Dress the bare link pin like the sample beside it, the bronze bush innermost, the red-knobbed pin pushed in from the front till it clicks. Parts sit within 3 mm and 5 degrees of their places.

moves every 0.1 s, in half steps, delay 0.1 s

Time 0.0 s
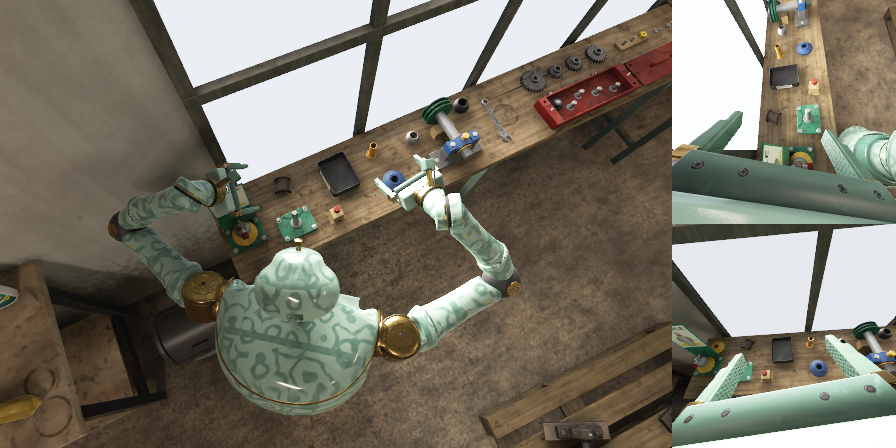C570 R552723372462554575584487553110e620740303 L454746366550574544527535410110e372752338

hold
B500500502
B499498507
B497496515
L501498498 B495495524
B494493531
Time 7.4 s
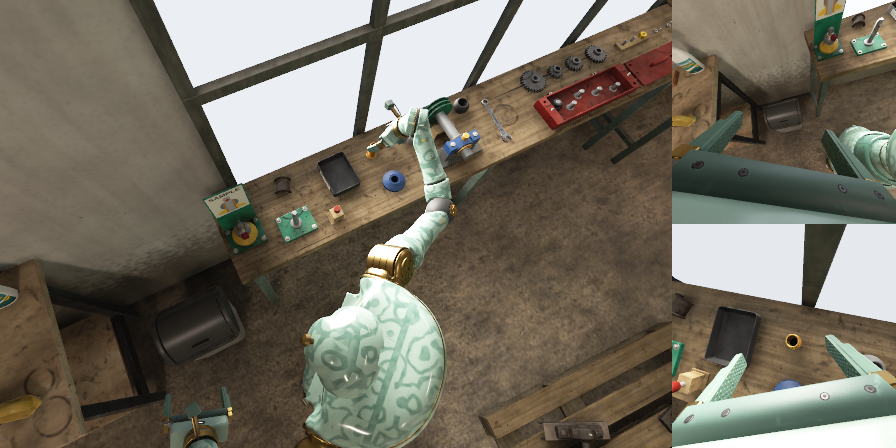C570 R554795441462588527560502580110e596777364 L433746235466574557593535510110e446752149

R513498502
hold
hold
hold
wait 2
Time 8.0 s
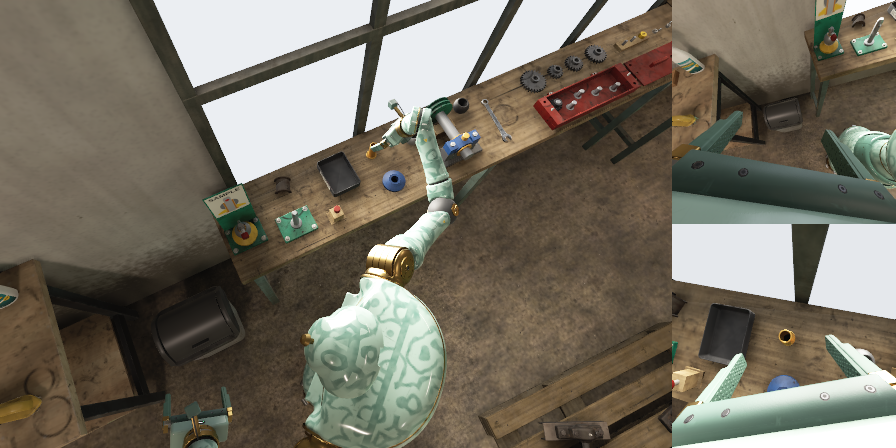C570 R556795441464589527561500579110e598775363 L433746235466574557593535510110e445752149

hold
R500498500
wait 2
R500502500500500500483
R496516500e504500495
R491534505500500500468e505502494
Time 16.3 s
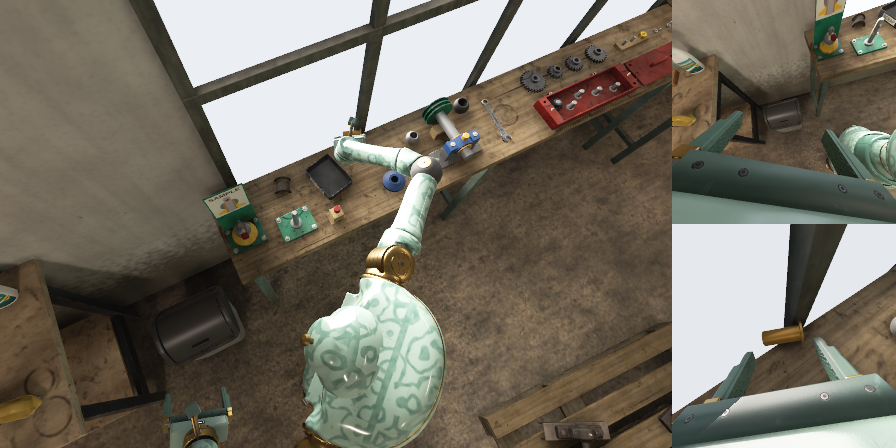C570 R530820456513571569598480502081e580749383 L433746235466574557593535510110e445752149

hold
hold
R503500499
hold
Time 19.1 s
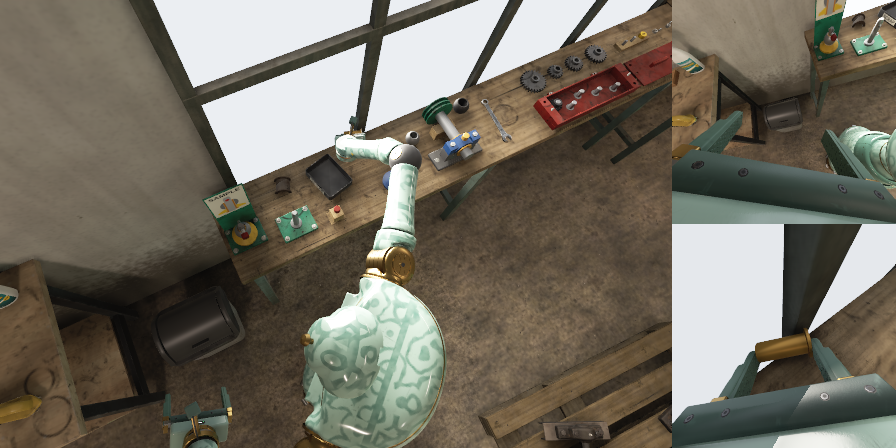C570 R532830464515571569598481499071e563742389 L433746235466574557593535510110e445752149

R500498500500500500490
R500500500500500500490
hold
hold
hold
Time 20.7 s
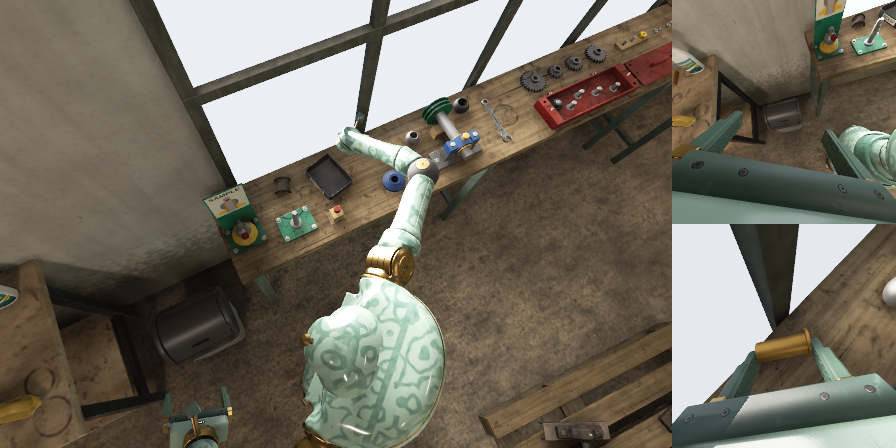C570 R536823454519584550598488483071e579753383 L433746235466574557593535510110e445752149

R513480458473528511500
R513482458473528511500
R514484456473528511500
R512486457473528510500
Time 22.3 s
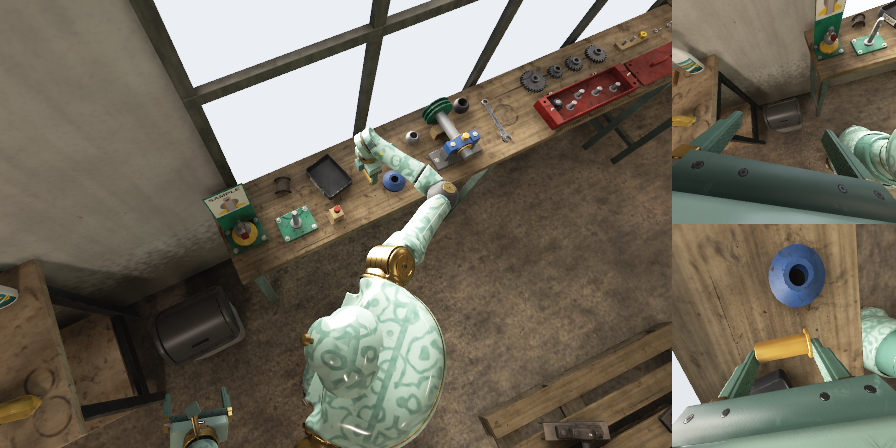C570 R546819415513599498543492410071e595765370 L433746235466574557593535510110e445752149

R507516466497528501500e517508482
R506526478497516501500e510508487
R502536490
R500532496
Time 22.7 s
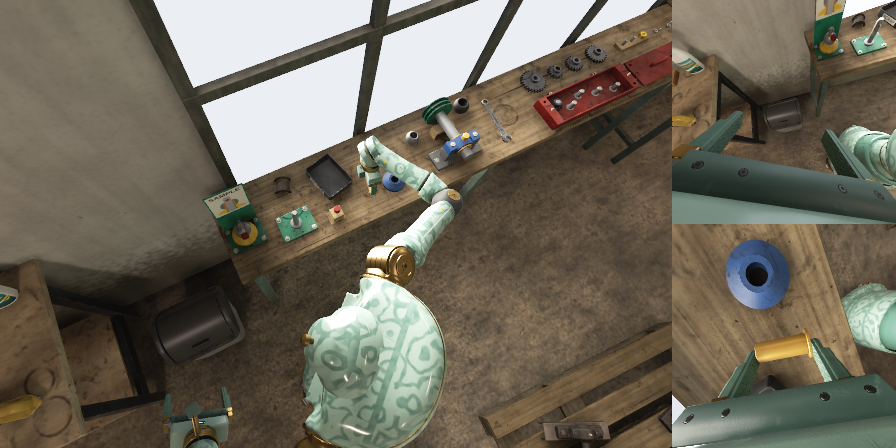C570 R548823408511599494525491404071e599768366 L433746235466574557593535510110e445752149

R500522500
R500510500
R500502500500500500515
hold
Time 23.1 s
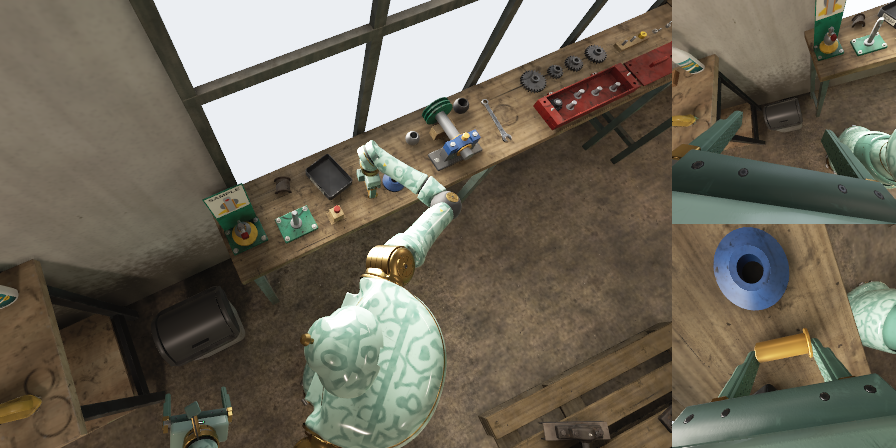C570 R548828407510599493525491404071e599770366 L433746235466574557593535510110e445752149

hold
hold
R501496498
R500476500
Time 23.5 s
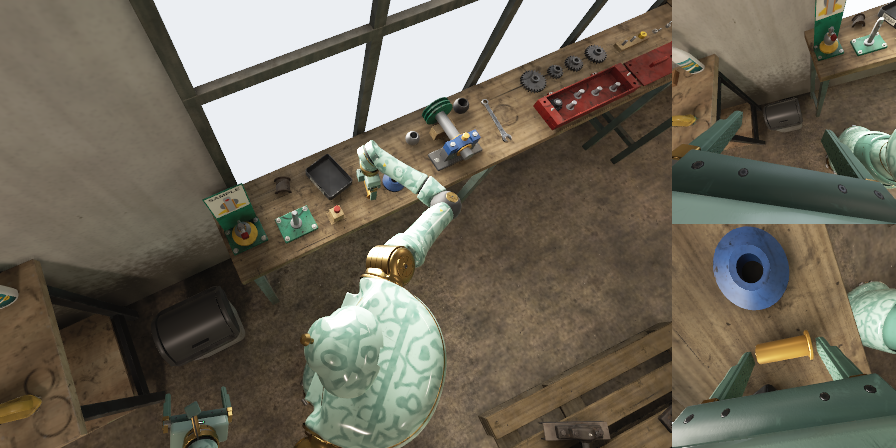C570 R548828407510599493525491404086e598770366 L433746235466574557593535510110e445752149

R500456500499496502493
R499452502496486505500
R499460502489474508491
R498476504487468509500
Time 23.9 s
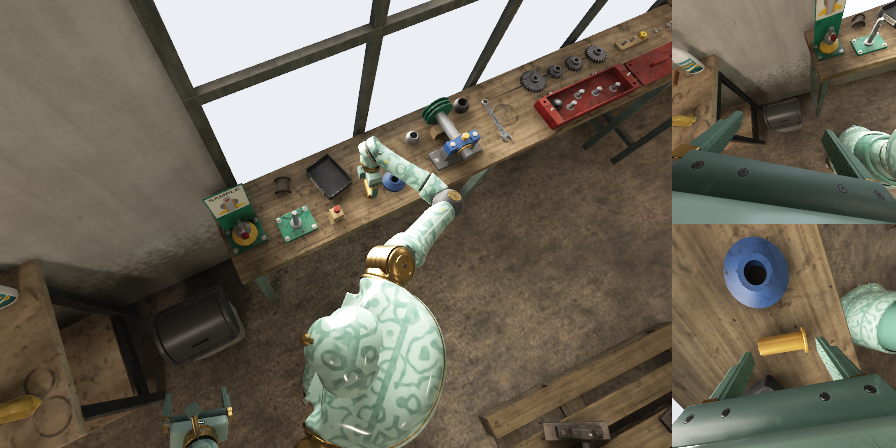C570 R547821407509599493529490405086e599767366 L433746235466574557593535510110e445752149

R498490504486466511500
R498498504486464511500
R498498504486464511495
R500498504486464511500
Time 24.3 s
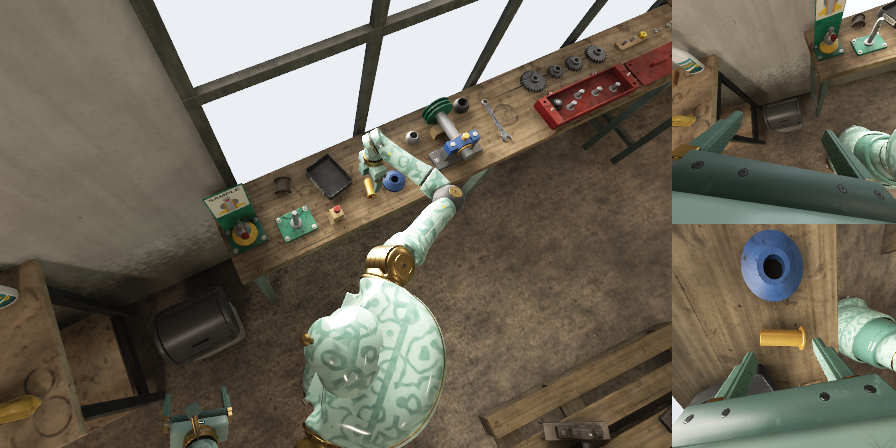C570 R547818408505599484552484416077e599763368 L433746235466574557593535510110e445752149

R500500504486466511500
R499500506486464511500
R499500506486464511495
R499500506486464511500e482496514
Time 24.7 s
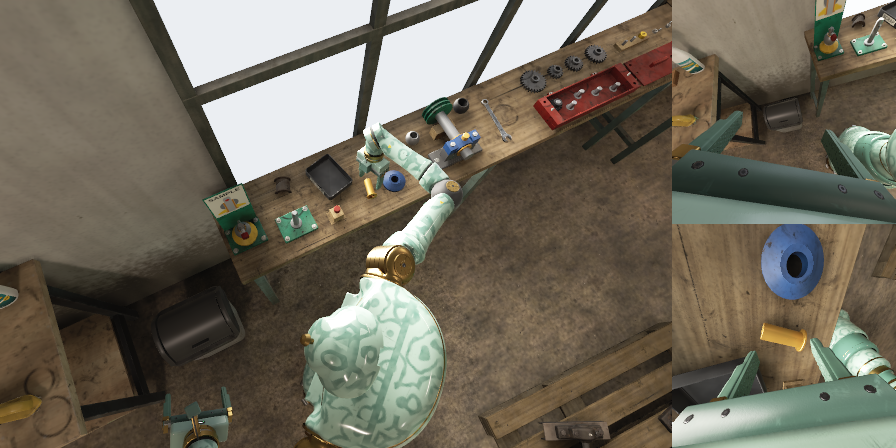C570 R547818409502597474573481434072e596760371 L433746235466574557593535510110e445752149

R500500504486466511500
R500498504486466511500
R500500504486464511496
R500500504485464513500e477496516
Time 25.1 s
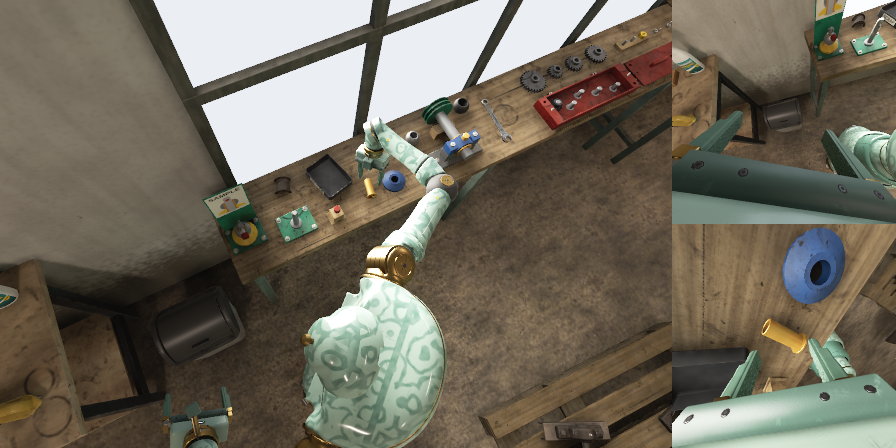C570 R547818410503594465588481457067e592758375 L433746235466574557593535510110e445752149

R500500504486464511497
R502498505488464512500
R502498505488464512500
R502498505486466511500
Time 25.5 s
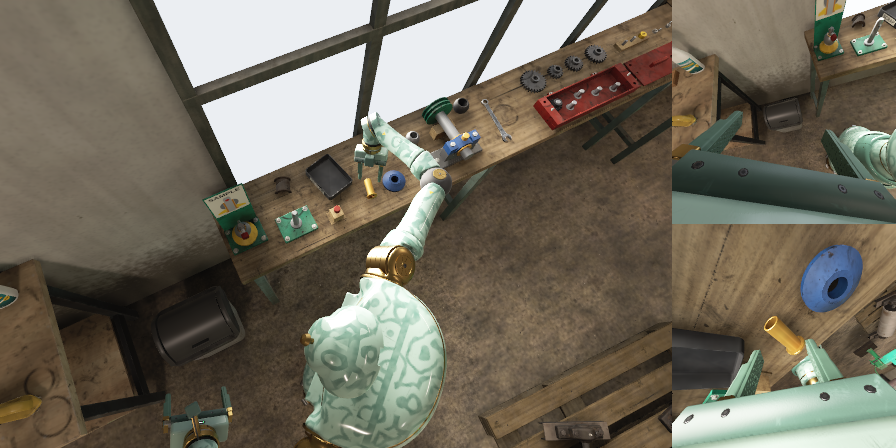C570 R547818411505590456598486483060e587756379 L433746235466574557593535510110e445752149

R501498507486466511495e466486520
R501500507486464511500
R501500507488466512500
R503498504489472508500
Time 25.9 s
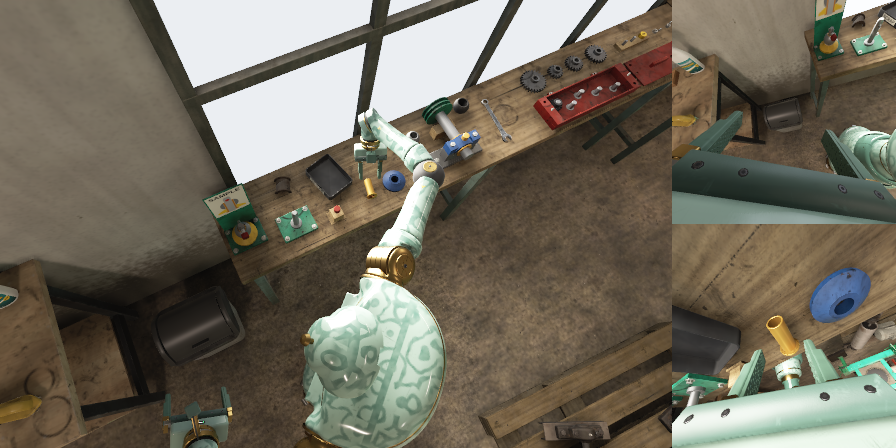C570 R547818413510585449599494510055e581752383 L433746235466574557593535510110e445752149

R503498504493480506500
R501500503496490503500
hold
hold
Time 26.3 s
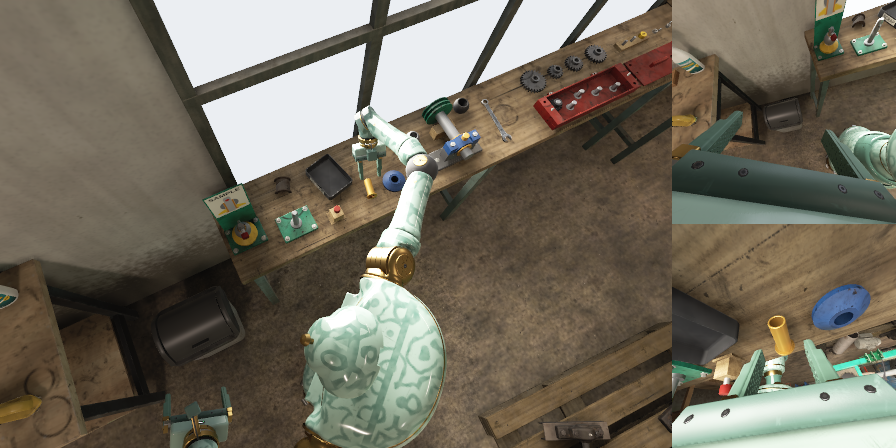C570 R547818413514583446597500525055e576748385 L433746235466574557593535510110e445752149

R501500498500500500500
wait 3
R499516493500502500500
R498534486
R500546482502502501500
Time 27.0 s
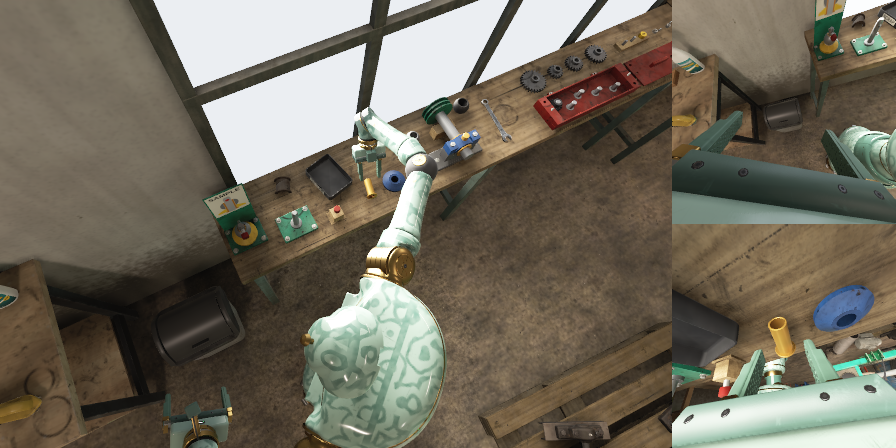C570 R547821412514583445597500524055e576748385 L433746235466574557593535510110e445752149

R503548484
R504542486
R502528492
R500514496
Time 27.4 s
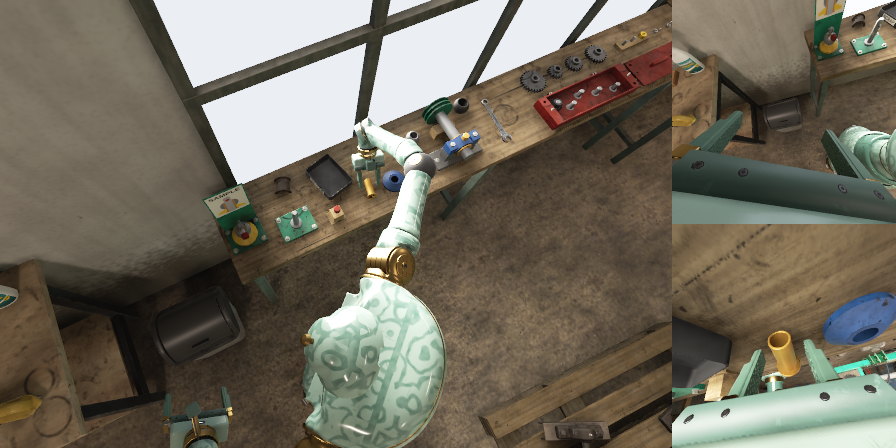C570 R547830409513583446597500524055e574748386 L433746235466574557593535510110e445752149

hold
hold
R501500503500500500460
R500500500500500500460
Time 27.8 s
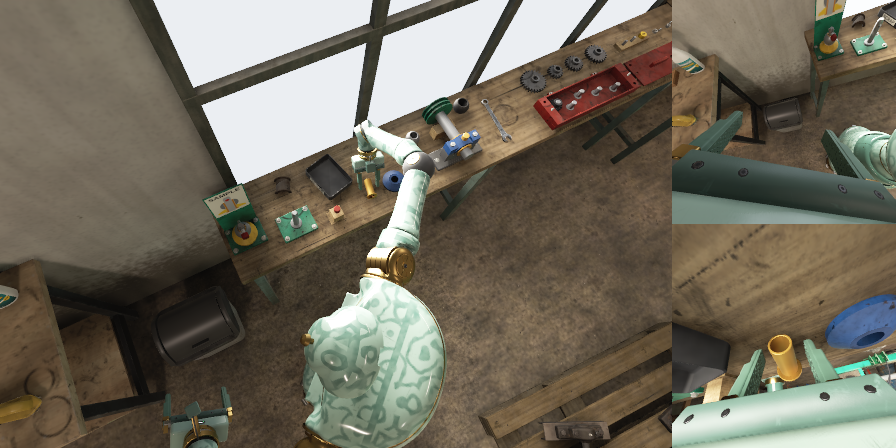C570 R547831409513583446597500524052e573747386 L433746235466574557593535510110e445752149

R500498500500500500463
hold
hold
hold
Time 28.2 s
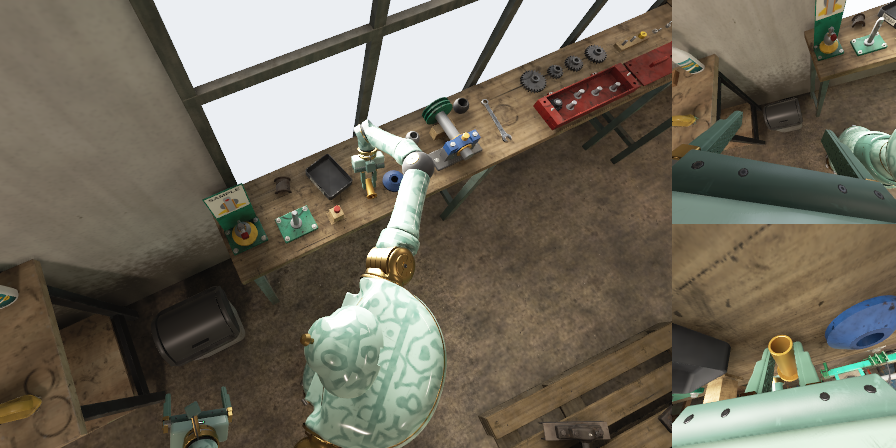C570 R547831409513583446597500524027e573747386 L433746235466574557593535510110e445752149

R496482498500498504500
R492466498503494508500
R481454498508488515500
R470448497512482521500
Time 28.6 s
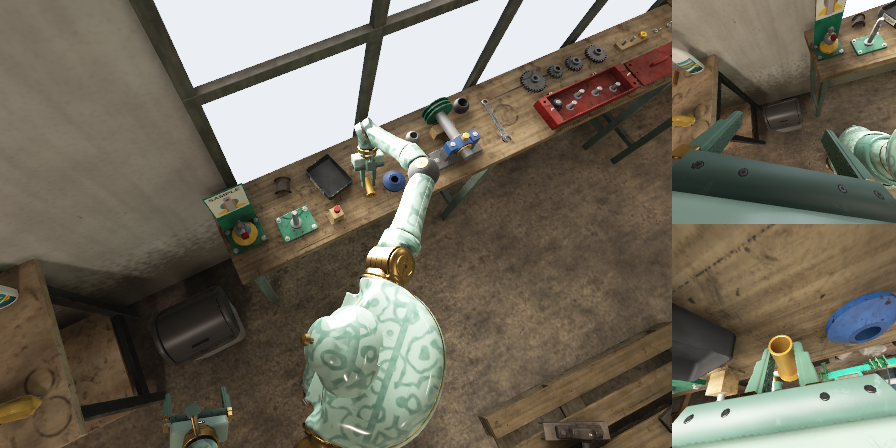C570 R546827409511585448596503526027e578751384 L433746235466574557593535510110e445752149

R461446497514480527500
R461446497515478529500
R461446497515478529500
R461446497516478527500
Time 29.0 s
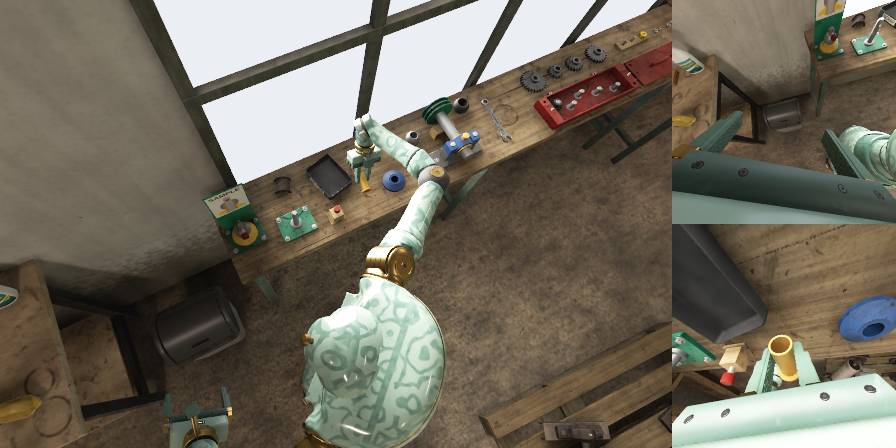C570 R538816409502591459589517542027e586755379 L433746235466574557593535510110e445752149

R460446496516478527500
R459446494515478529500
R460450492515478529500
R459454489515478529500
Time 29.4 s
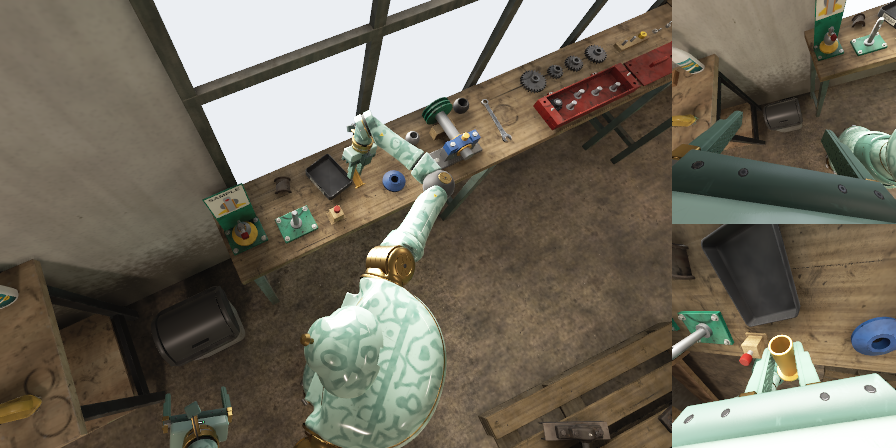C570 R530805408488594469577528558027e590757377 L433746235466574557593535510110e445752149

R459456485515478529500
R460458481515478529500
R461464475515480529500
R460468472515480529500
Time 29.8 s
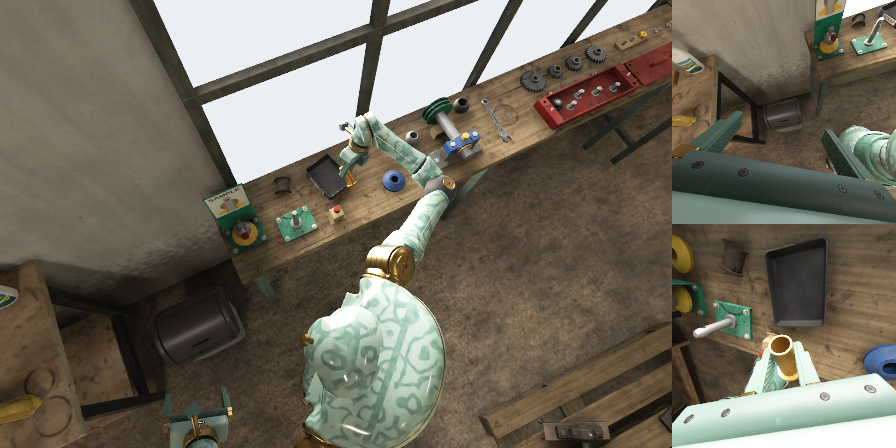C570 R522796405473594477560535573027e592760374 L433746235466574557593535510110e445752149

R462472469515478529500
R462474464515478529500
R463476461515478529500
R463480456515478529500
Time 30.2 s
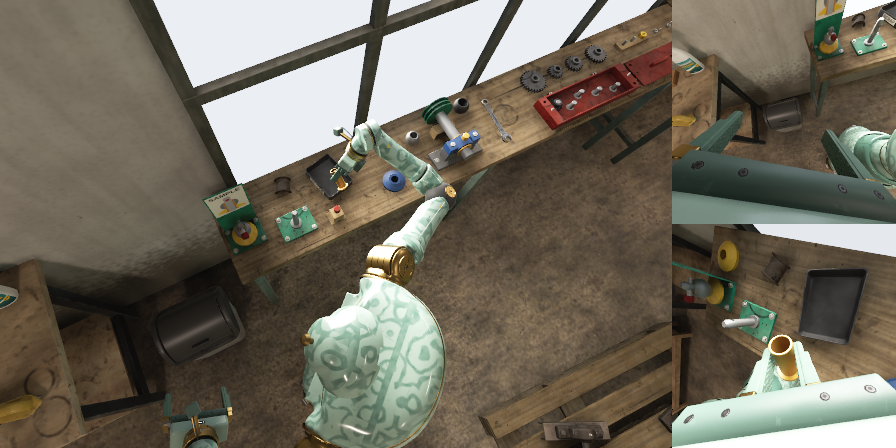C570 R513791398458589482540536584027e594766371 L433746235466574557593535510110e445752149

R463484452516478527500
R462488449515478529500
R464490445515478529500
R466494442515478529500
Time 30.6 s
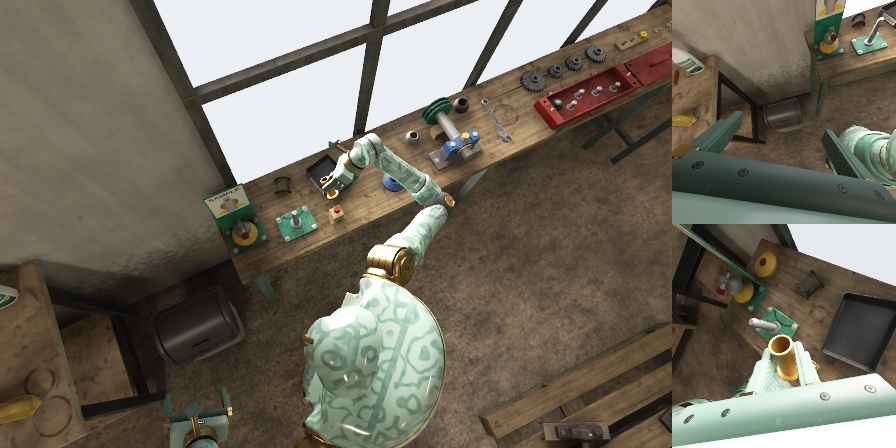C570 R505788388443581484519531593027e595774367 L433746235466574557593535510110e445752149

R466494440515478529500
R466494442515478529500
R466494442515478529500e491548467
R466494440515478529500
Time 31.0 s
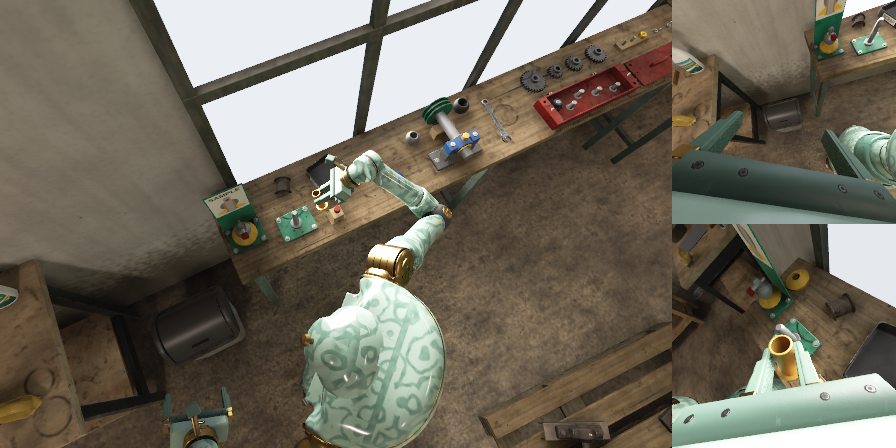C570 R498787376430570483498522598027e595783361 L433746235466574557593535510110e445752149

R464494441515478529500
R463494443516478527500
R460494448516478527500
R461496455514480527500
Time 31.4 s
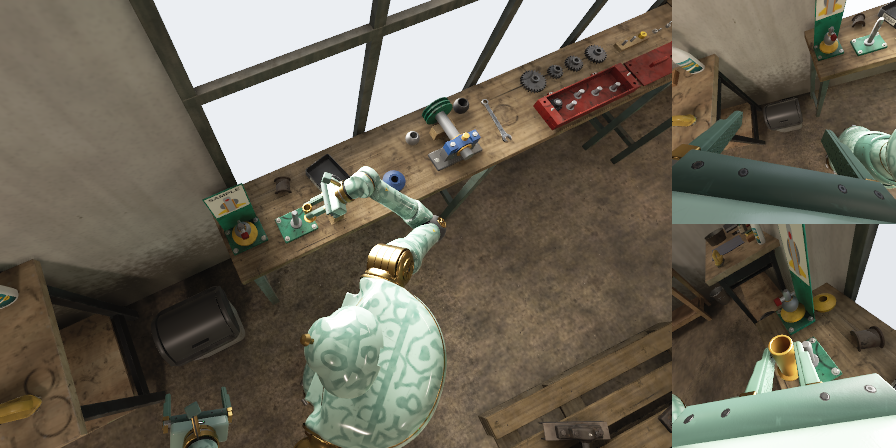C570 R490786364421557479479508598027e592791354 L433746235466574557593535510110e445752149

R471506468508486519500
R486516482505494509500
R496514494501498503500
hold
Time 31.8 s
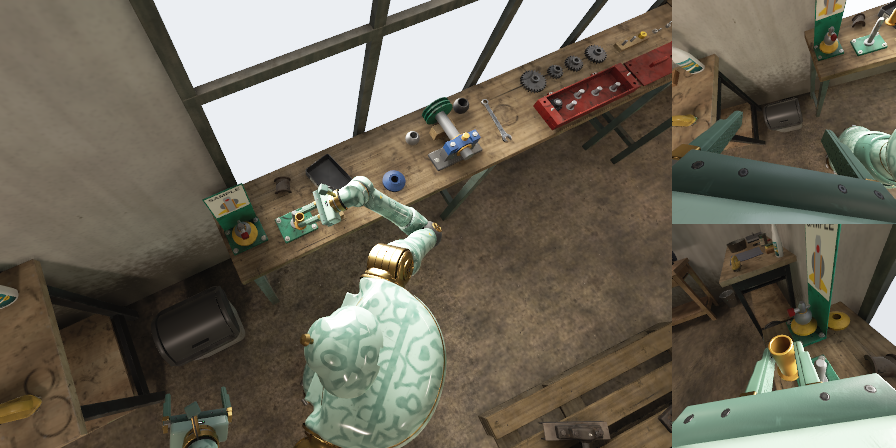C570 R485788358416549475471499596027e590796351 L433746235466574557593535510110e445752149

hold
R500500500
hold
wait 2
R491502518502500501500
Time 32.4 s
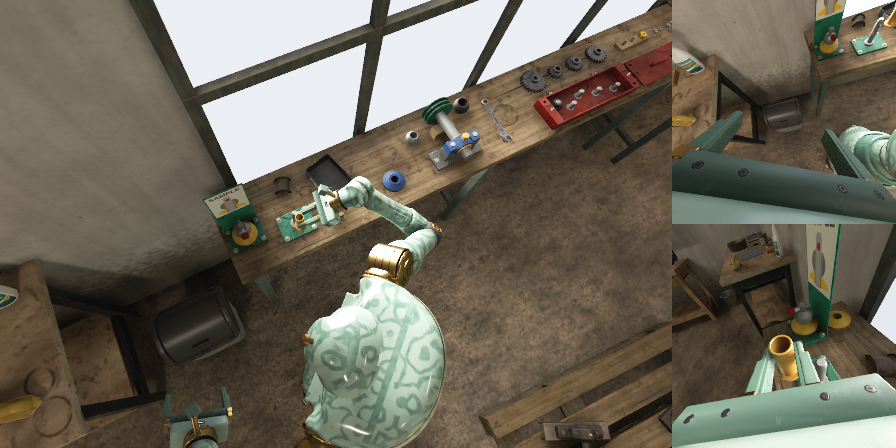C570 R485788358417549475471500596027e590797350 L433746235466574557593535510110e445752149

R482506538
R477508549
R477510549503500499500
R482512538
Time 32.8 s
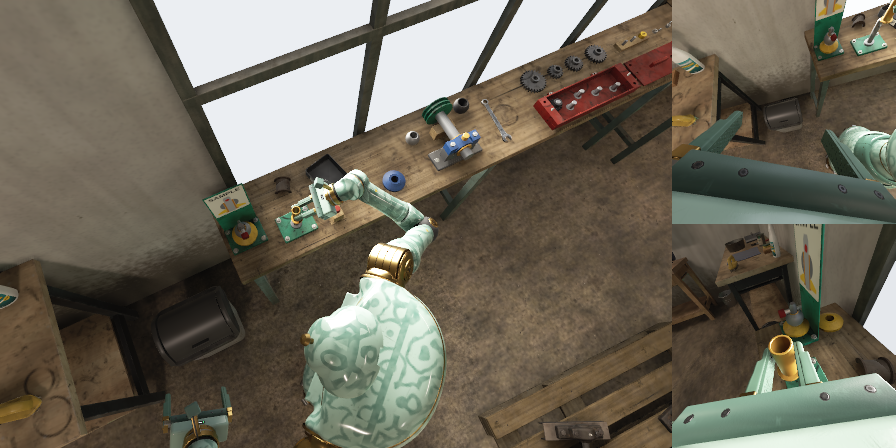C570 R481790366417549475470499595027e587796354 L433746235466574557593535510110e445752149

R489514524
R497518512
R500520504
R500526500
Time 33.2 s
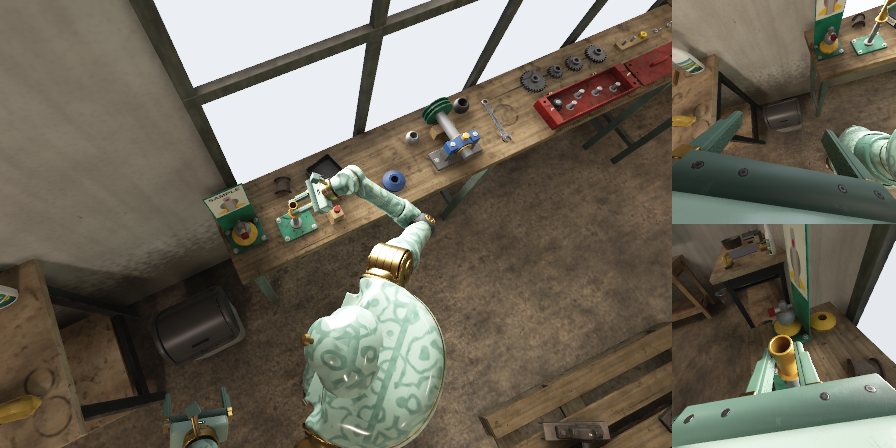C570 R479793370417549475470498595027e585795357 L433746235466574557593535510110e445752149

R500534500e500516480
R500544500
R500552500
R500560500
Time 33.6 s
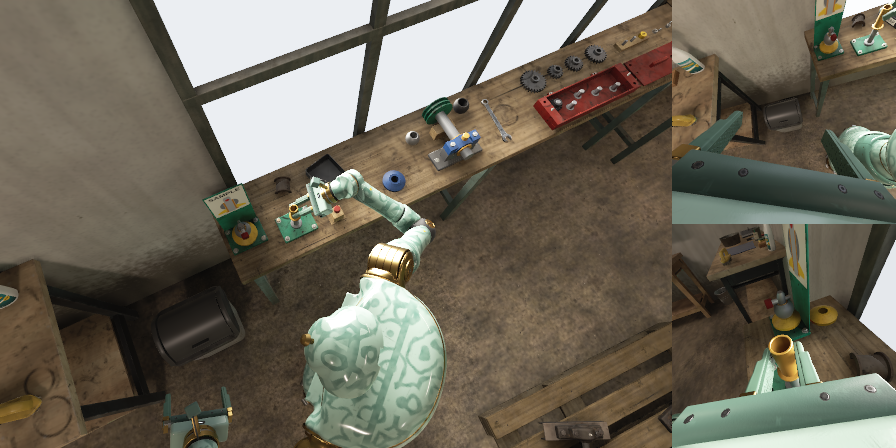C570 R479801370417549475470498595027e585798353 L433746235466574557593535510110e445752149

R500560500
R500554500
R498548499
R498534499
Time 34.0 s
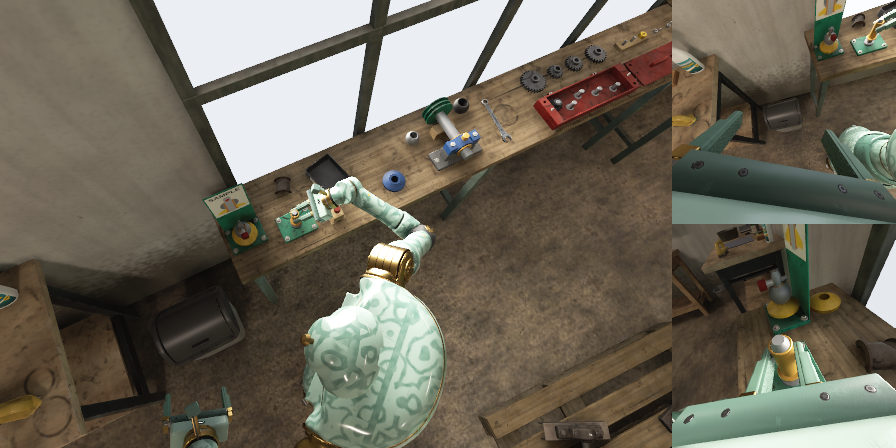C570 R479813370417549475470498595027e586800349 L433746235466574557593535510110e445752149

R498524499
hold
hold
hold
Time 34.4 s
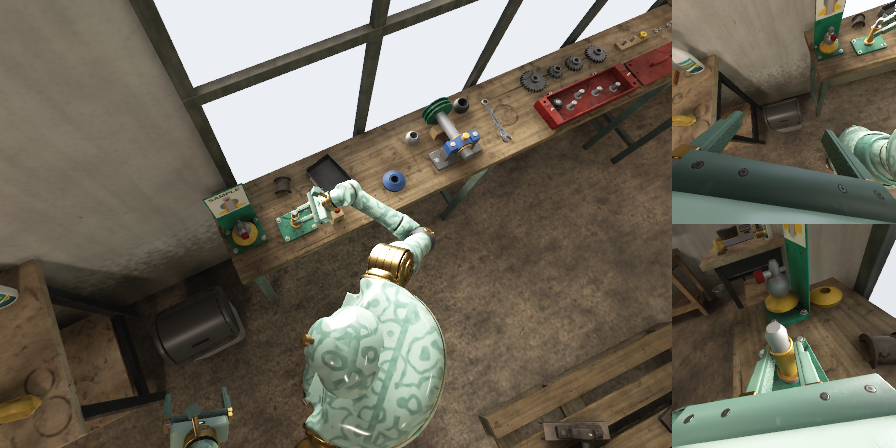C570 R479817370417549475470498595027e586801347 L433746235466574557593535510110e445752149

R498506499500500500527
hold
hold
hold
R504494500
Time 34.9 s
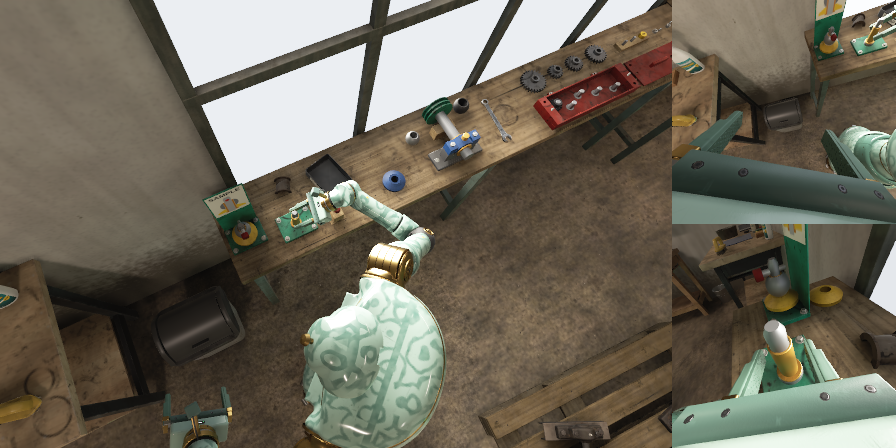C570 R479818370417549475470498595054e586802347 L433746235466574557593535510110e445752149

R518474504501498498500
R531452510501496498500e518480513
R540426519501492498500e519466529
R532412526501488498515e510456549
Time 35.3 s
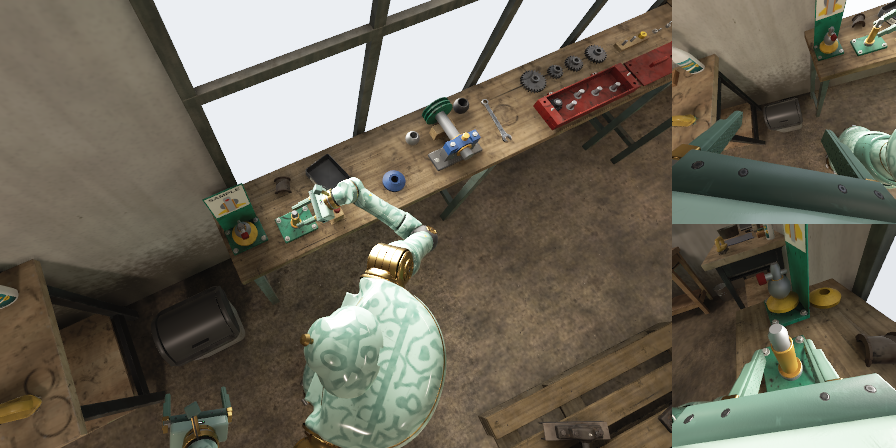C570 R482813371417550474469498595054e588799348 L433746235466574557593535510110e445752149

R497418534502484496500e481454573
R454438540500484496530
R420466542500486496500
R402490540501488498514
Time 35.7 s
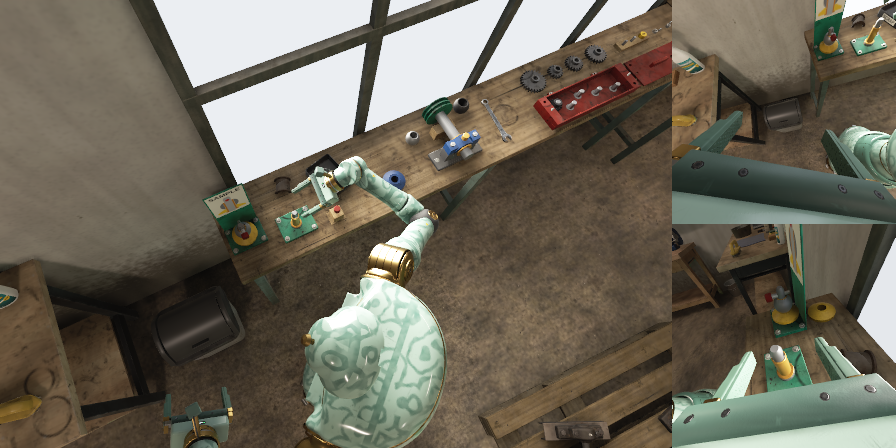C570 R482797378422552466460499592084e585790362 L433746235465574557593535510110e446752148

R397510540501490498500
R399528541501490498500e395484545
R408548540504490497500e392498527
R415566539504490497500
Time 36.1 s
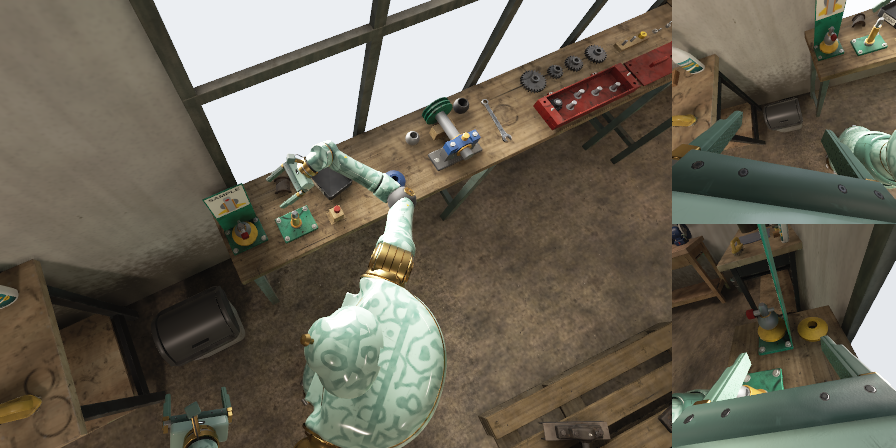C570 R462798386426554460452500588098e565784376 L433746235465574557593535510110e445752149

R428582535501490498500
R443590533501490498503
R458578524
R471558515503496499500
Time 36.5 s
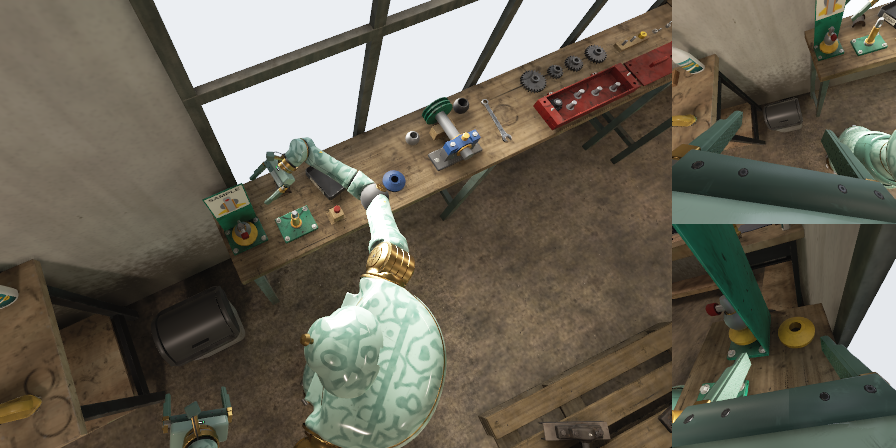C570 R447814395430555454445500584101e544785377 L433746235465574557593535510110e445752149

R487534505
hold
R500504500
R500502500501500498500
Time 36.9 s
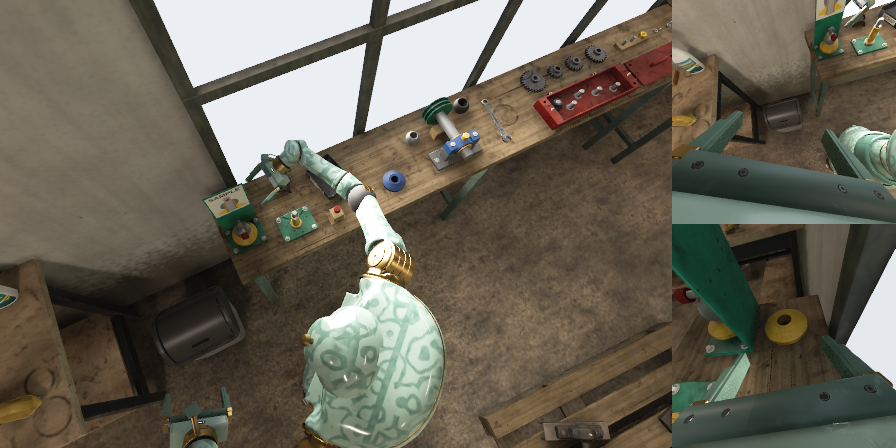C570 R443822397431556453443500582101e536785376 L433746235466574557593535510110e445752149

hold
hold
hold
R483506490
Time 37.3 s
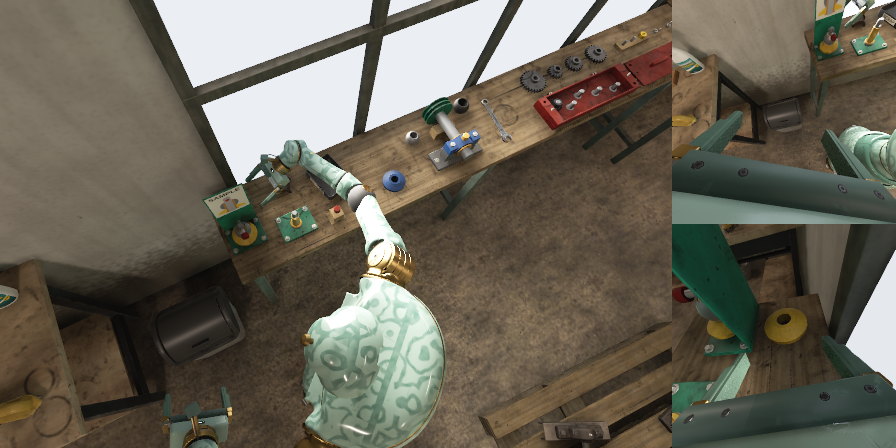C570 R443822397432556453443500582101e536785376 L433746235466574557593535510110e445752149

R464514478
R454520471501500503500
R454520471
R457520475
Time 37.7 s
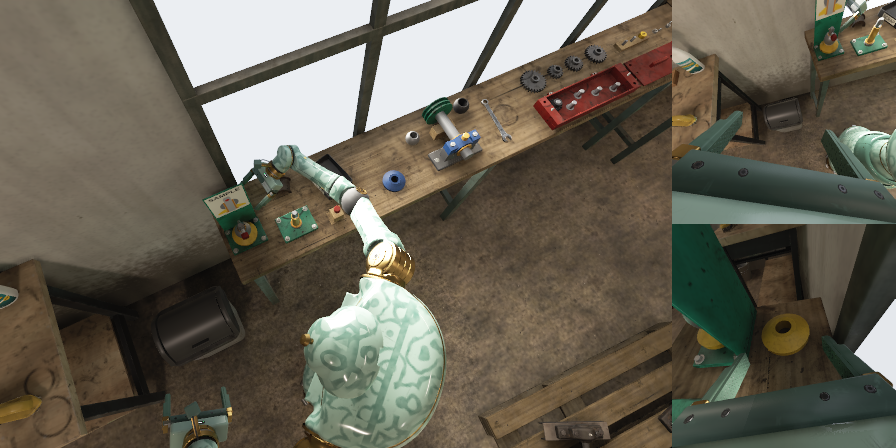C570 R436825393431556453443499582101e531786374 L433746235466574557593535510110e445752149

R457520478
R461520479
R466520479
R475514484
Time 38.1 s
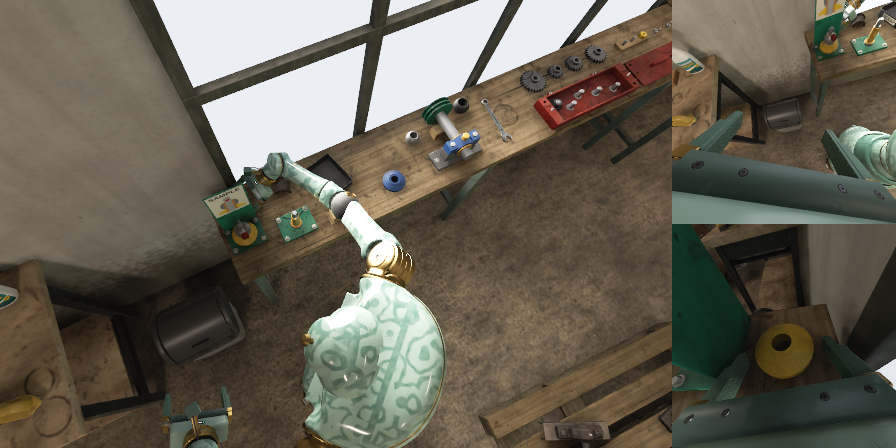C570 R427830388431556453443499582101e522787371 L433746235466574557593535510110e445752149

R481508489
R491506496
hold
R500500500
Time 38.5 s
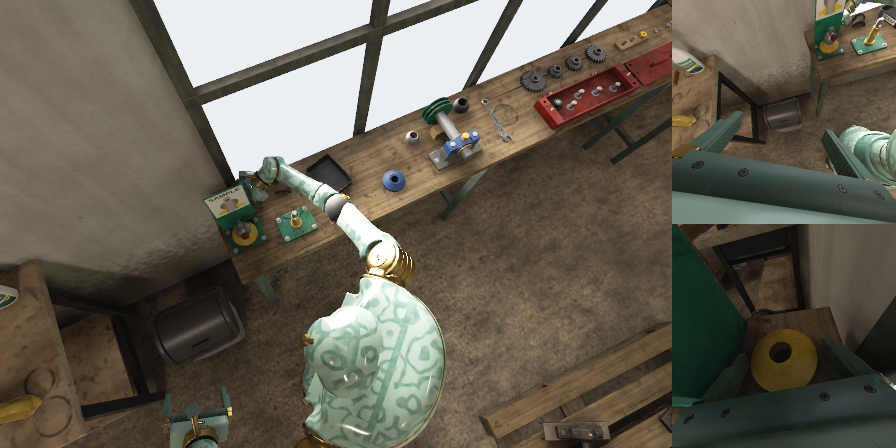C570 R424832386431555453443499582101e518786369 L433746235466574557593535510110e445752149

R500500500500500500460
R500500500500500500460
R501500498500500500460
R500500500500500500490
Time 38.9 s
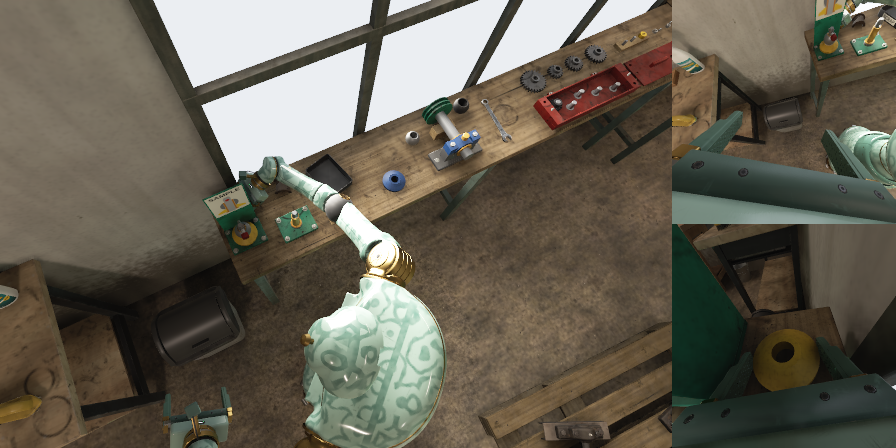C570 R424832386431555453443499582086e517786369 L433746235466574557593535510110e445752149

R500500500500500500490
R500500500500500500490
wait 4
R513484506
R531466515
R553444529e561500526
R574434535499498502500e571494532
